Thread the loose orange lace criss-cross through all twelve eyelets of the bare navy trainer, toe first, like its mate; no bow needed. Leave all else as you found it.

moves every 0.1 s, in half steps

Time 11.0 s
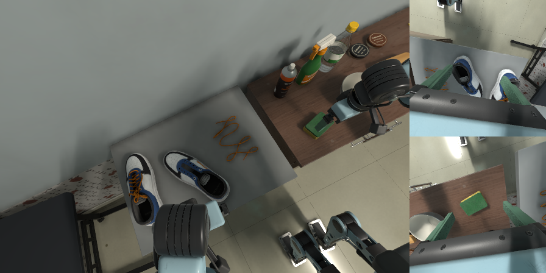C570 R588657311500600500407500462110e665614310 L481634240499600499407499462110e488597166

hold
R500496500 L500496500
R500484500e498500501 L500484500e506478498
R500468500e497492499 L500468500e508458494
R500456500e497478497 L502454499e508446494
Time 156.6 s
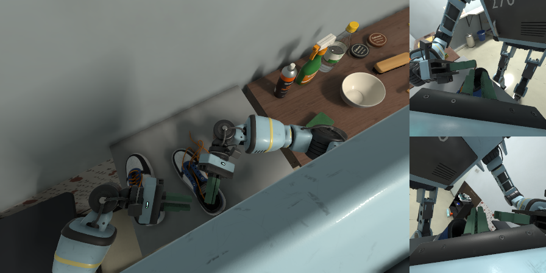C570 R486647250478499403437424516003e575652292 L473646251592539490471546416016e402626181

L506504505520522474500e521528524
L506506505520522474500
L505506507517522475500
L507508508517522475500
L507506508516520477500
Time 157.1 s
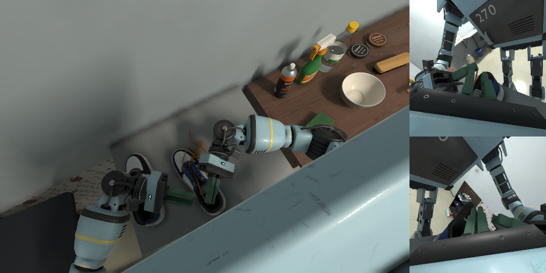C570 R486647250478498403437424516003e575652292 L475648252595520475469567432016e409634189

L504504505510512485500
L502500501505504496500
L500500500
hold
L501504503
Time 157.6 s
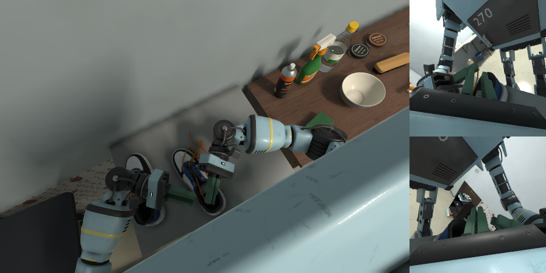C570 R486647250478498403437424516003e575652292 L475648253595516473469570436016e412636191

L507516513505498503500
L511530522508498506500
L515532523510498507500
L518528518510496507500
L519520512
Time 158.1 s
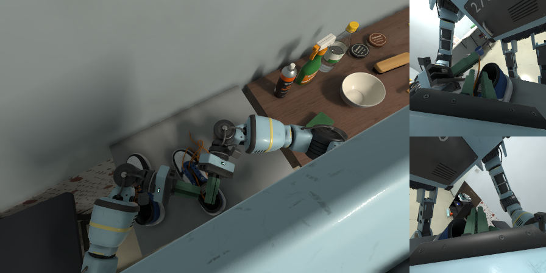C570 R486647250478498403437424516003e575652292 L479655258594523476467573440016e414638194

L517514506
L512508504
hold
hold
L500500500500500500490
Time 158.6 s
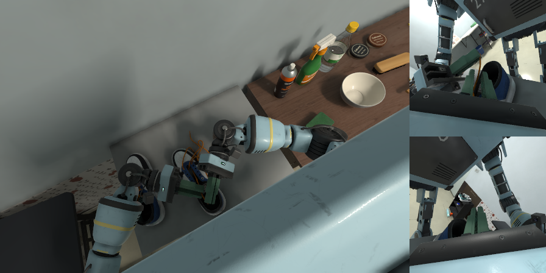C570 R486647250478498403437424516003e575652292 L481656258594523476467573440016e416639195

hold
hold
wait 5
R500500500500500500513
hold
hold
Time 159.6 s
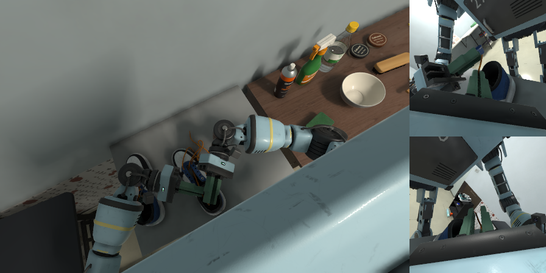C570 R486647250478498403437424516016e575652292 L481656258594523476467573440003e416639195

hold
R503500513501500498485
R508502533503502495500
R510502541508506488500 L494490504496494498500
R509502534514510478500 L482470509488484494500
